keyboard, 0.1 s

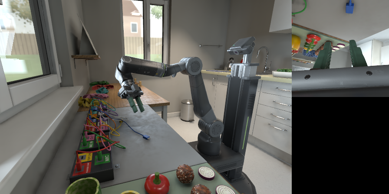R -37 220 628, 38 72 -58, 68 21 70, 33. Base. Camera 1103, 0 25 97, 100 2 0

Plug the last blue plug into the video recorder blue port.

> d6 f14 s4 i2 e1 l3
